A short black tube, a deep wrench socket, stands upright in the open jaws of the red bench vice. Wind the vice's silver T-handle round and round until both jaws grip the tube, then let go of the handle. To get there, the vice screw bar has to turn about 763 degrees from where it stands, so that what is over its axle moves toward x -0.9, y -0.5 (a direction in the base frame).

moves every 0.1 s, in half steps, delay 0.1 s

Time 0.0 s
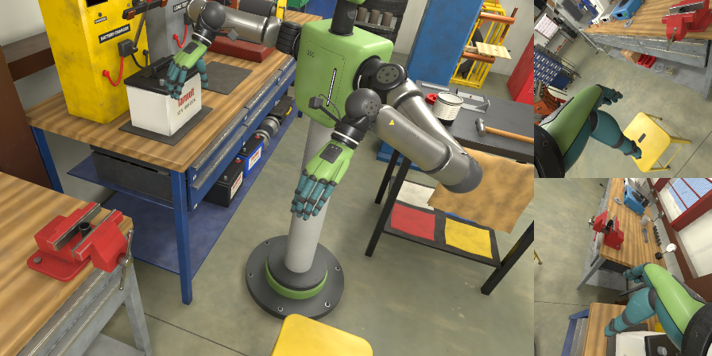C539 R453629505501600500435500424096t515488623i521606624m504606625r487607622l472604602e445599605 L537635401500600500564500576096t515512623i521394624m504394625r487393622l472396602e628628423

hold
Lt507496501i500497499m500499500
Lt537474501i501491496m500491499r500496499
Lt558443487i503475486m500478495r499487495l497496497
Lt550418467i505470479m500461483r497472485l494491493
Lt510412453i505470475m500464479r496469480l490484486
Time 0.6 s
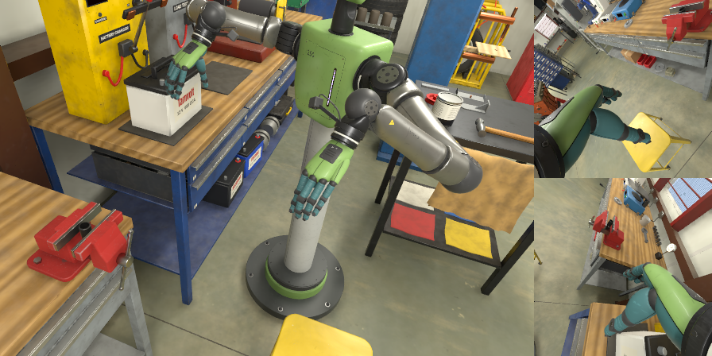C539 R453629505501600500435500424096t515488623i521606624m504606625r487607622l472604602e445599605 L537635401500600500564500576089t552489624i522385620m504384624r487388620l471395602e628628423

Lt486438463i503484485r496479484l491484485
Lt480468480i501495495m500492491l494492492
Lt489489493i501499498m501500499r499498498
Lt494502505i501509508m501530520r500511509l499501500
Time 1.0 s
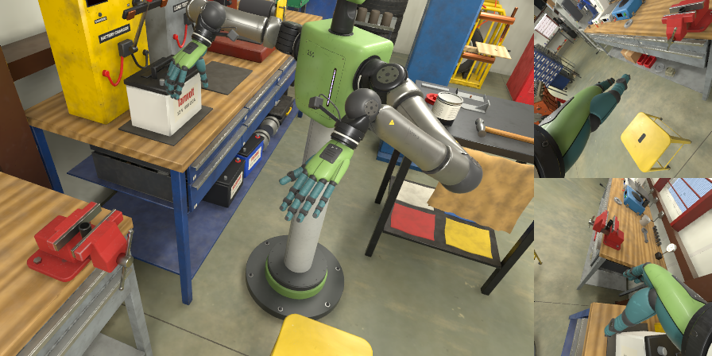C539 R453629505501600500435500424096t515488623i521606624m504606625r487607622l472604602e445599605 L537635401500600500564500576031t561400576i526359600m504348603r483358600l462382591e628628423

Lt491511513i502516513m501585516r503558521l502525513
Lt484518517i502523517m501606475r507598494l511566504
Lt477518512i502518512m501577444r507588452l517577471
Lt482510506r505545439l512551450
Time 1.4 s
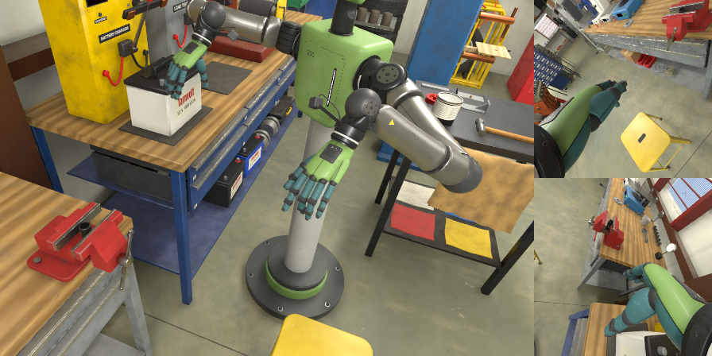C539 R453629505501600500435500424096t515488623i521606624m504606625r487607622l472604602e445599605 L537635401500600500565500576000t550409589i529374613m505432619r485417620l466412606e628628423

Lt491506502i500509504
Lt498503500m500500493r500499488
Lt500503501m500499495r500500497l501499495
L488506499504496504500t500502501
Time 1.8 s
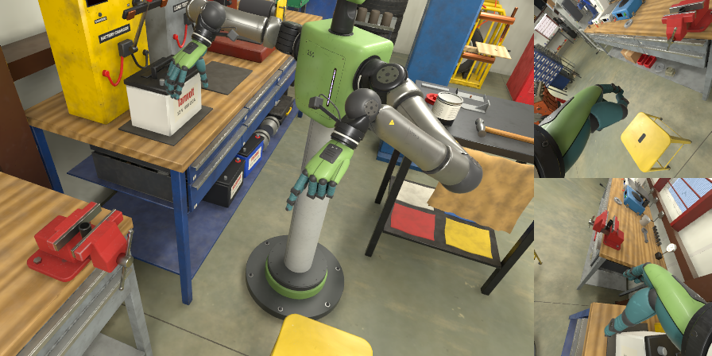C539 R453629505501600500435500424096t515488623i521606624m504606625r487607622l472604602e445599605 L537635401500600500564500576000t533420594i529389621m506461568r490462560l478463556e628628423

L470514500509492513500t500501500
L454524499513486519500m500500499
L446528497517482521500
L440530496519482523500
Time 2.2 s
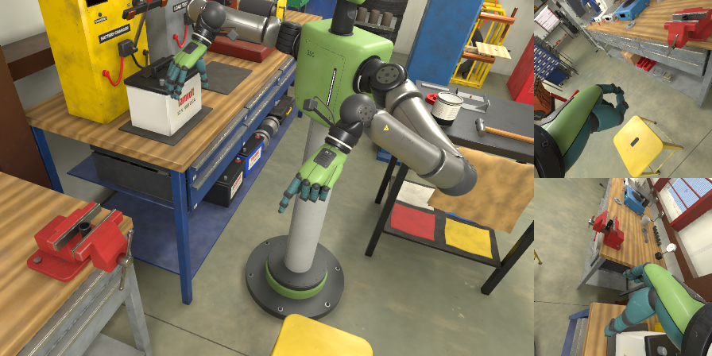C539 R453629505501600500435500424096t515488623i521606624m504606625r487607622l472604602e445599605 L529639401489599507558501581000t533421594i529390621m506460564r490463559l478463554e623633422

L438530496518482525500
L440530496518480527500
L440530496516482525500
L438532494516482525500
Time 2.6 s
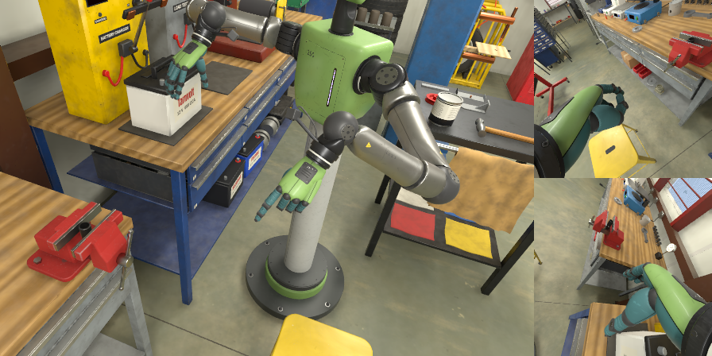C539 R453629505501600500435500424096t515488623i521606624m504606625r487607622l472604602e445599605 L517645400472594517548498588000t533421594i529390621m506460564r490463559l478463554e618639423

L438532494518480525500
L440528494518480525500
L438530494518482525500
L436530494516482527500
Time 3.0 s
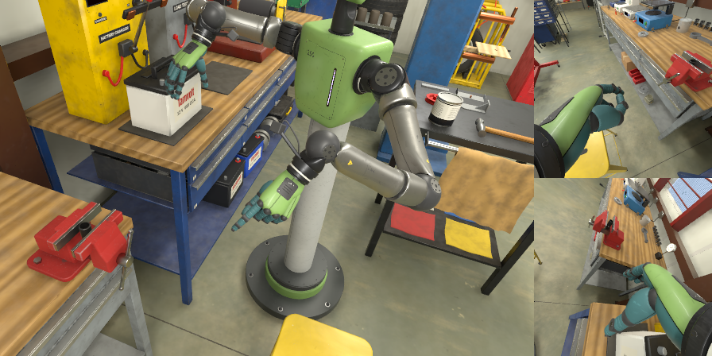C539 R453629505501600500435500424096t515488623i521606624m504606625r487607622l472604602e445599605 L503651399452584524536493593000t533421594i529390621m506460564r490463559l478463554e610648425

L438528494516480525500
L438526494518480525500
L436526496518480525500
L436526496518480525500
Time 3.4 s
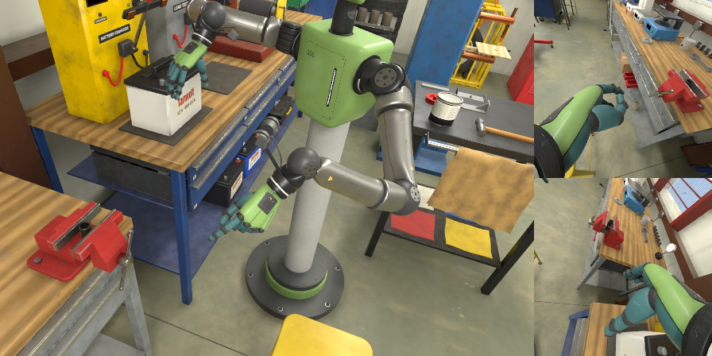C539 R453629505501600500435500424096t515488623i521606624m504606625r487607622l472604602e445599605 L486657398431568527523485596000t533421594i529390621m506460564r490463559l478463554e599659431

L436524496518480525500e454532525
L436524496516482525500
L434524496516480525500
L434522498518480525500
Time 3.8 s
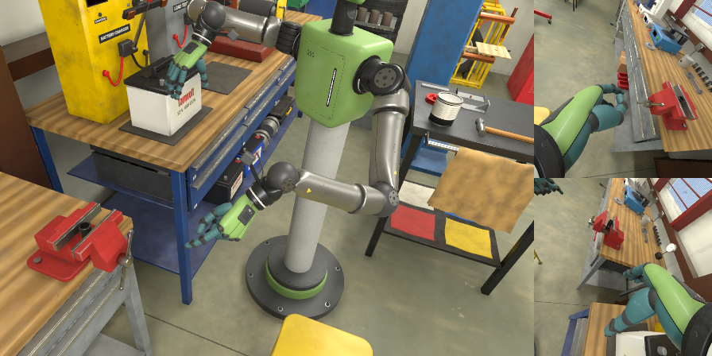C539 R453629505501600500435500424096t515488623i521606624m504606625r487607622l472604602e445599605 L471662397417550524513475596000t533421594i529390621m506460564r490463559l478463554e588666437

L432520500518480527500
L434518500518480525500
L434516500518480525500
L432512502518480525500
